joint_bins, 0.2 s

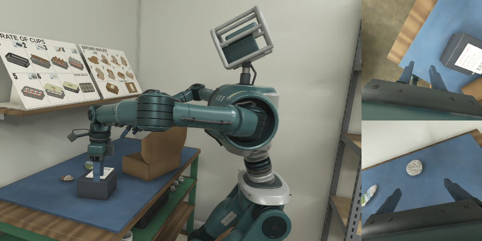R joints 101 66 -121 93 -127 46 69, 578 -453 129, 61 -23 -76, -36 -93 -1, 110. L joints 100 38 -108 89 -83 78 56, 518 191 152, 3 0 -100, 10 -99 0, 40. Torso joints 361. Base. Camera 218 1002 518, 4 -98 -19, -100 -5 6

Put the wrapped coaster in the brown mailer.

115 102 124 90 129 106 133 254 128 128 128 128 128 128 128 93 127 128 128 128
